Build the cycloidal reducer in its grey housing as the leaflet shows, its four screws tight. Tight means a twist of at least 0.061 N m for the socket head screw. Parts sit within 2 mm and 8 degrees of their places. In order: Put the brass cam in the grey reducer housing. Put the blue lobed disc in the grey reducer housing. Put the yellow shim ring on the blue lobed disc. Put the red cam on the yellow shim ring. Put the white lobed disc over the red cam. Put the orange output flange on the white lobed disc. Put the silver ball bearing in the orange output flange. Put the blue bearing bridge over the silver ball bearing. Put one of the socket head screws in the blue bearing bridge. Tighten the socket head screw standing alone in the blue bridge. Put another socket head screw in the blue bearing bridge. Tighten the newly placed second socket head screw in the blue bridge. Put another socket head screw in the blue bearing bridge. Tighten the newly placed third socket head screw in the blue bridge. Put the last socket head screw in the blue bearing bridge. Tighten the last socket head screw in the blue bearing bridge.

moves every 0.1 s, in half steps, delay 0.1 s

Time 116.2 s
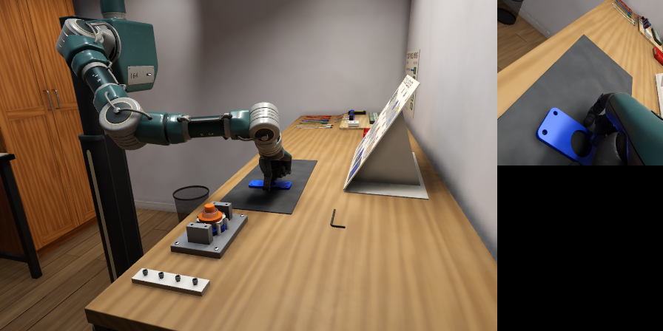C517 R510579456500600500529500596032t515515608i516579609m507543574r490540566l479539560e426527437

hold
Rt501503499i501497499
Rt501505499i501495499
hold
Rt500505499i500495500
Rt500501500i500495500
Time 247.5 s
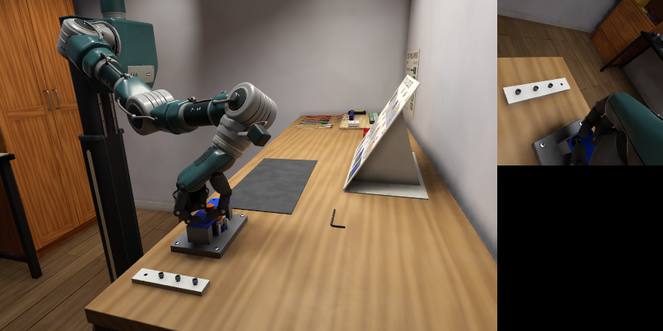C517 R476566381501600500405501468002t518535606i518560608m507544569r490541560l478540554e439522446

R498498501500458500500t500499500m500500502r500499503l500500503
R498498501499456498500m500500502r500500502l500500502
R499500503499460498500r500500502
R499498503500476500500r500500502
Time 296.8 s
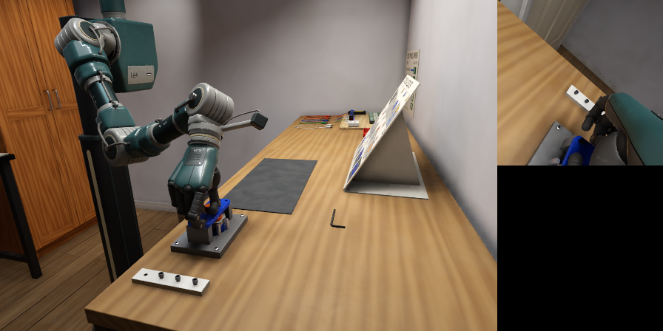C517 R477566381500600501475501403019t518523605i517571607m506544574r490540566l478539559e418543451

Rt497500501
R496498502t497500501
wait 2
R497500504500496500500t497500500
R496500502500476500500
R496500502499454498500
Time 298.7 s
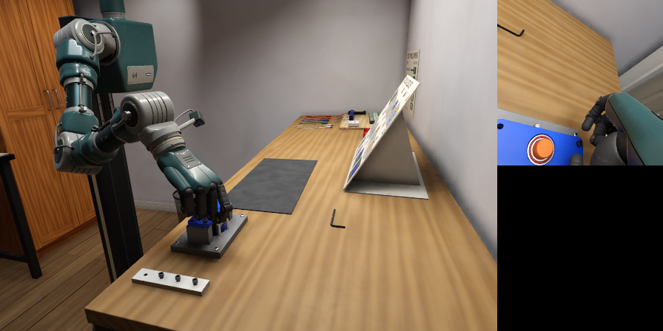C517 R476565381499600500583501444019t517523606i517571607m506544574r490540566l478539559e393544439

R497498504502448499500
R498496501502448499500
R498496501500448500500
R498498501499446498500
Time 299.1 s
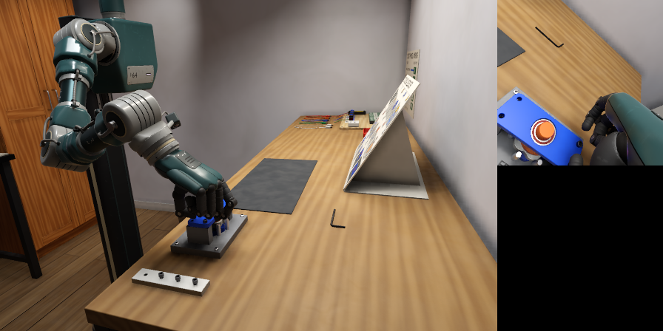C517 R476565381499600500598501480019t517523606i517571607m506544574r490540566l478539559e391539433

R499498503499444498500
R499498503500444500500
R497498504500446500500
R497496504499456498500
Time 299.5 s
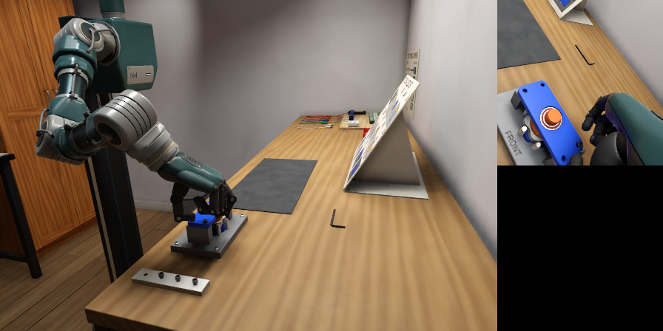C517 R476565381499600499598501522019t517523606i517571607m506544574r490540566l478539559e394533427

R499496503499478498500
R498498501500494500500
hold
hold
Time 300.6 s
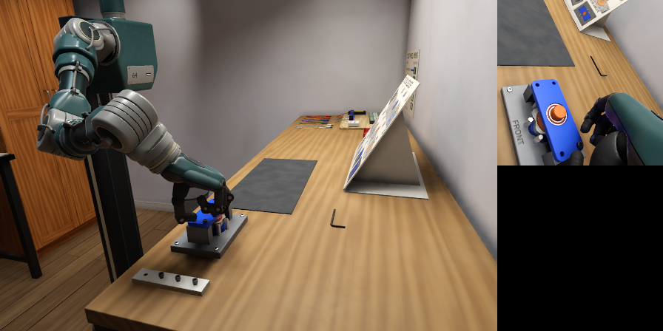C517 R476565381500600499593501536013t517527606i518566607m506544574r490540566l478539559e397529425

Ri500495500
Rt500502500i501495500
Rt500503500i500495500
Rt500504500i500495500
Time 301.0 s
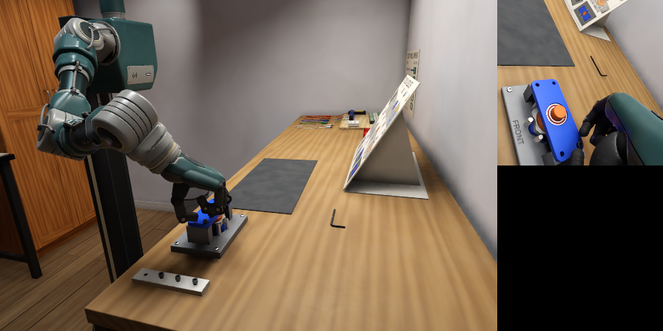C517 R476565381500600499593501536007t517530606i518560608m506544574r490540566l478539559e397529425

Rt500504500i500495500
Rt500504500i501495500
Rt500503500i501495500
Rt500503500i500496500
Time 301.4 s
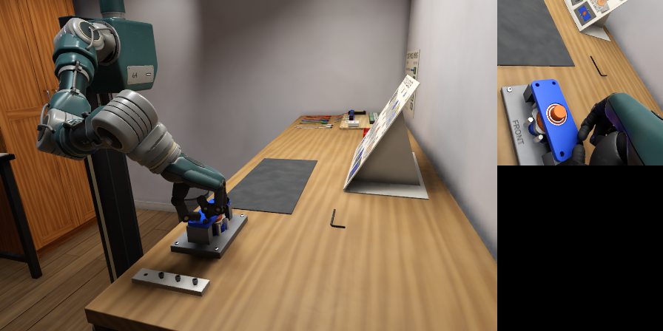C517 R476565381500600499593501536000t517535607i519554608m506543574r490540566l478539559e397529425

Rt500503500i500497500
R498500501t500504500
Rt500504500
R499502503t500505500
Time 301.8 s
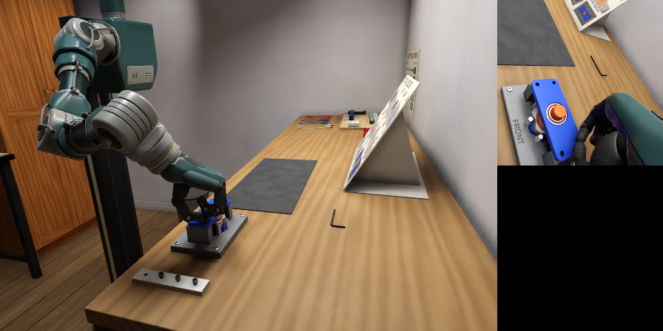C517 R476565381500600499593501536000t517538607i519551608m506543574r490540566l478539559e397529425

Rt500502498i500498498
Rt500504497i501495497m500500498r500500498l501500499
Rt501506495i502493496m500500497r500500497l501500497
R499502503t501507496m500500497r500500497
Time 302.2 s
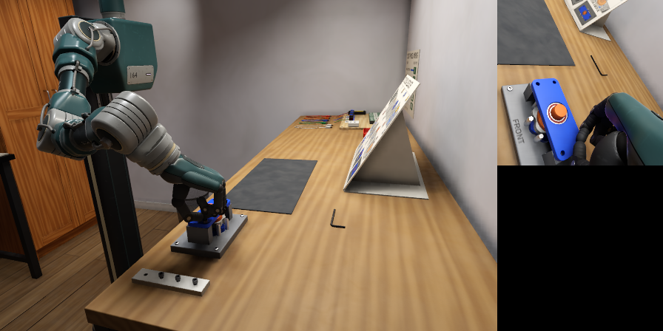C517 R476566381500600499593501536000t518539607i520550607m507543573r490540565l479539559e397529425

Rt501508496i500494497m500500497r500500497l501500497
Ri498496497m500500497r500500497
Ri498495497m500500497r500500497l500501498
Rm500500497r500500497l500500498
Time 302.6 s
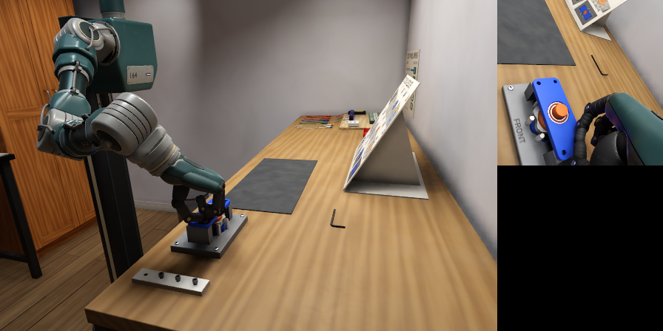C517 R476566381500600499593501536000t517539606i522549607m507544569r490540561l479539555e397530425

Rm500500497r500501497l500500498
Rm500500497l500501498
R499498503t501507497i498496497l500501499
Rt501501498i497502499m500500503r500500502l501500502
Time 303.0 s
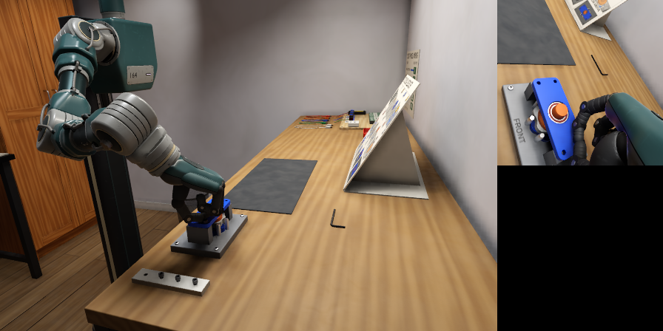C517 R476566381500600499593501536000t518539606i523548607m507544565r490541558l479540552e397530425

Rt500494502i495511501m500500506r500499504l501499506
Rt500492501i496514501m500501507r500500508l500500504
Ri497513502m500500506l500500503
Rt500496499i498508501l500500502
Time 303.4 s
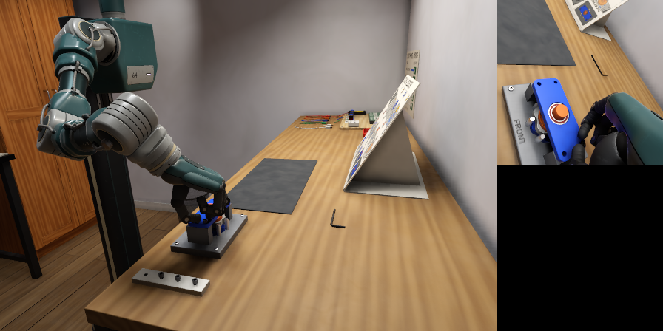C517 R476566381500600499593501536004t518533607i519560607m507544572r490540564l479540557e397530425

Ri499502500
Ri500499500
Rl500499501
hold
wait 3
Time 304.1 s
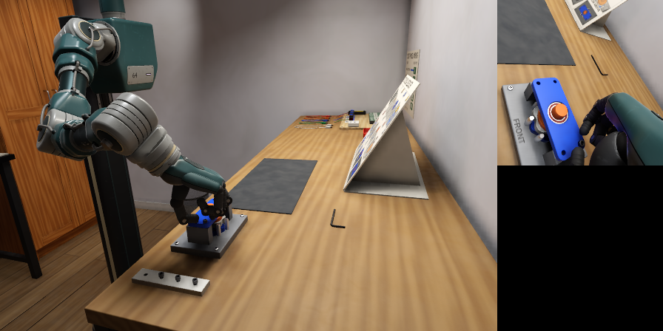C517 R476566381500600499593501536008t518531606i518563608m507543574r490541566l479539560e397530425

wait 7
R499496503i500499499
R499494503t500503499i500497498m500500499r500500499l500500499
R499486503500494500500t500502500i500498500m499500500r500499500l501500500
R499478503500486500500i500499500
R502480499502478499500t500504499i500496499m500500498r500500498l500501498
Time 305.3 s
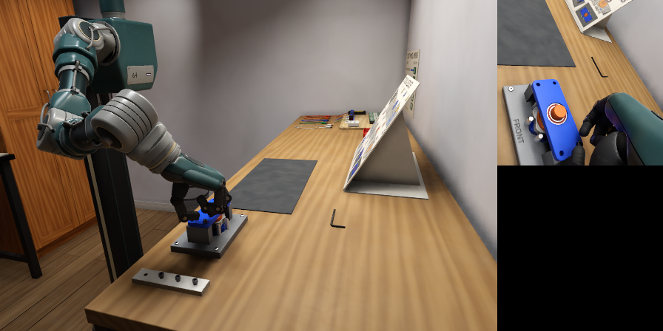C517 R476564381500600499592501539005t518533606i518561607m506543574r490540566l479539559e397529424

R505488497502474499500t500499500i500499500m500501500r500501500l500501500
R504500500500482500500t500502499i500497499m500500499r500501499l500500499
R502510504500492500500t500498501i500502501m500500502r500500501l500500501
R497514504t500499501
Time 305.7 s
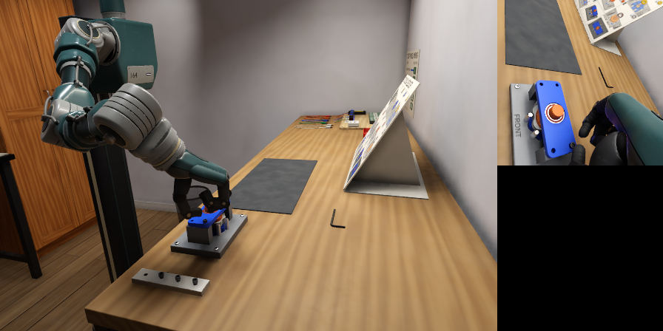C517 R477563380500600500585500552002t518534605i518559607m506543573r490541565l479539558e402524422

R497510504l500500501
R499508503
R499506503
hold
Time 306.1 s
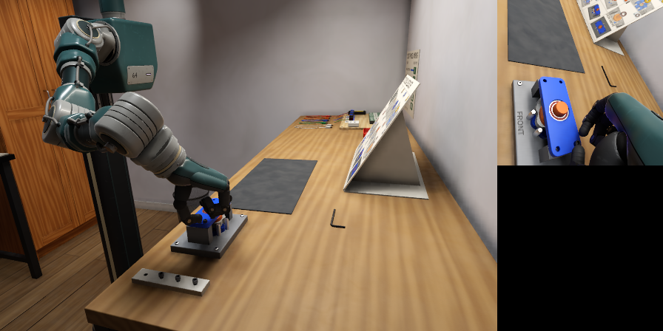C517 R477566380500600500585500553005t518533606i518561608m506543575r490540566l479539559e402525423

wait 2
Rt500505500i500495500
R499496503
Ri500495500
Rt500497500i501495500
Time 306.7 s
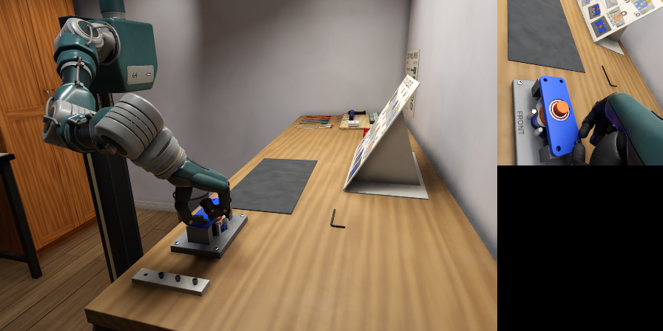C517 R477566380500600500585500552000t518536606i518558608m506543575r490540566l479539559e402525423

Ri501495500
Rt500498499i500499499
Rt500504498i500497497m500500499r500500499l500500499
Rt500505498i500497497m500500498r500500498
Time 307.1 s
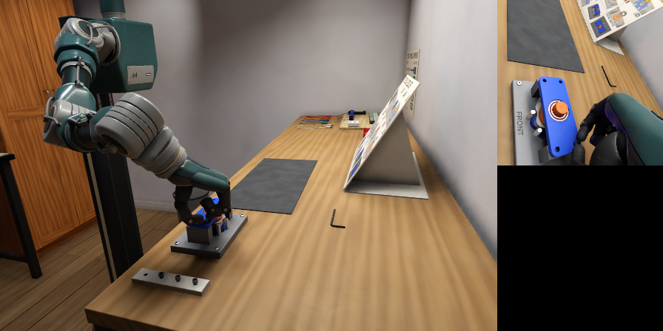C517 R477566380500600500585500552000t517534606i519554608m506543575r490540566l479539559e403525423

Rt501505499i501496498m500500497l500500498
R497498504t501505498i501495498r500500498
Ri501494497m500500498
Rt501506497i501493496l501500499
Rt501507497m500500499r500501499
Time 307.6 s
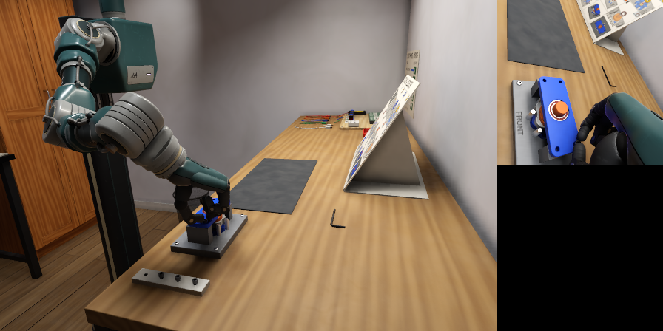C517 R477566380500600500585500552000t517536606i519554608m506543571r490540563l479539557e402525423

Rt501508496i502492495m500500499
hold
Rt501509496i502491495m500500499r499500499l500501499
Rt501509495i501490494m500500499
Rt501510495i499489494
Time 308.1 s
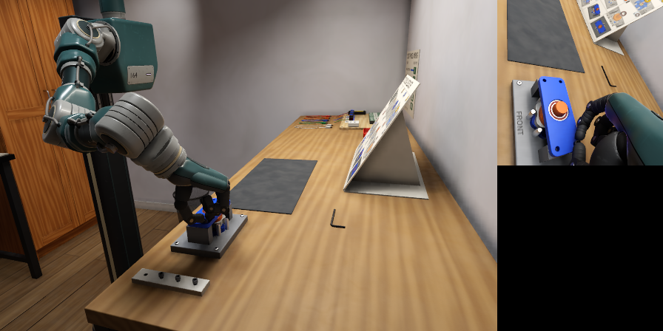C517 R477566380500600500585500552000t517536606i523554608m506544570r490541562l479540556e402525423

Rt502511494i500489493m500500499r500500499l500500499
Rt503512494i502488492
Rt503512493m500500499
Rt503513493i503487491r500501499
Ri502486491
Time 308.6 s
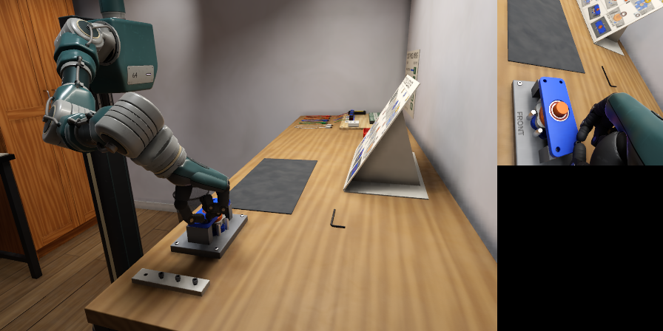C517 R477566380500600500585500553000t517536606i519554609m506544568r490541561l478540555e402525423

R497500504499502498500t503514492i503486490m500500499
R496500502500510500500
R496500502500516500500t503515491i503485489r500500499l501500499
R498500501498520501500
R499500503500522500500t504517490i504484488
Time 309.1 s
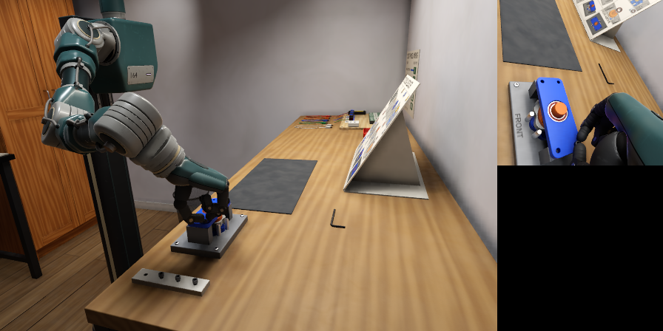C517 R477566380500600500588500547000t517536606i519554609m506544567r490542560l479540555e401526423

R499500503500520500500
R498500501500520500500
R496500502500520500500t504518489i504482487m500501499
R497500504500520500500
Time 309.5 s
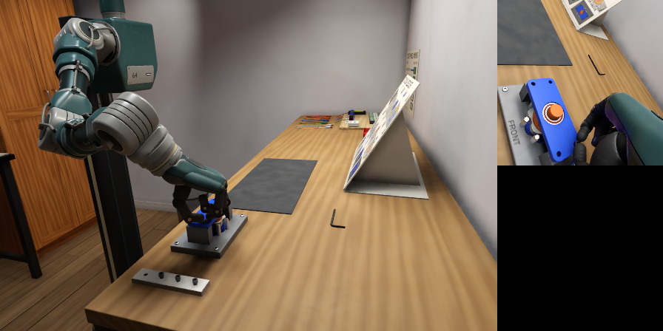C517 R477566380500600500594500533000t517536606i519554608m506544567r490541559l479540554e397529425

R497500504498520501500t504519488i504482486m500500499r500501499l500501499
R497500504498520501500
R499500503500520500500t505520487i504481485m500500499
R499500503500520500500
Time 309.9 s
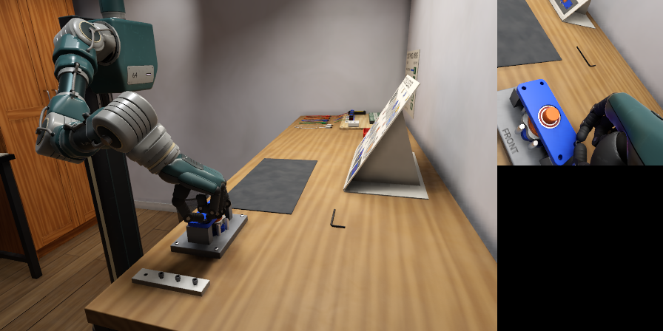C517 R477566380500600500598500518000t516536606i519554608m507544566r490542559l479541553e394532426

R499500503500520500500t506521486i505480484r500500499l500500499
R499500503500520500500
R497500504500520500500t506522485i505480483m500500499
R497500504500520500500
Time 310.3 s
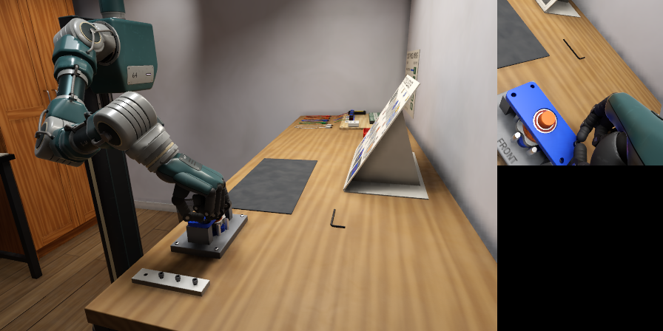C517 R477566380500600500600500503000t516536606i519553608m507544565r490542558l478541552e392534428

R497500504500520500500t506523484i505479483
R497502504500518500500
R497502504500512500500t506524482i505478481m500500499r500501499
hold
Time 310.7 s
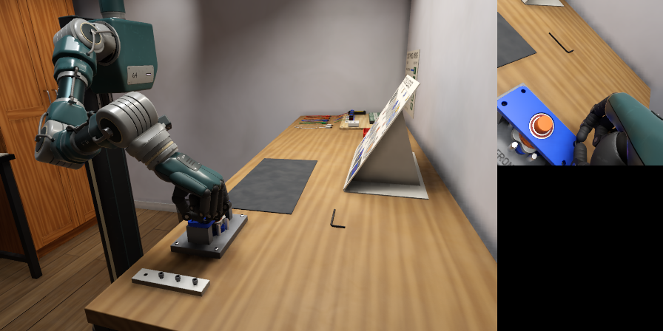C517 R477565380500600500599500489000t516537606i519553608m507544565r490542558l478541552e391536430

R500502504t507525482i506477480l500500499
hold
Rt507526480i506476479m500501499r499500499
R500502504498508501500
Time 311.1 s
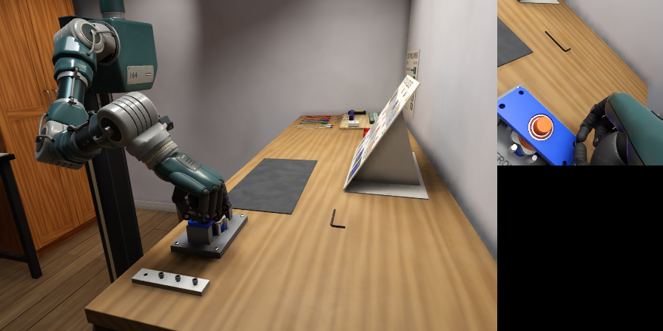C517 R477565380500600500599500486000t516537606i519553608m507544564r490543557l478541552e391536430

R500502504498516501500
R500502504500520500500
R499502503500520500500
R499502503500512500500
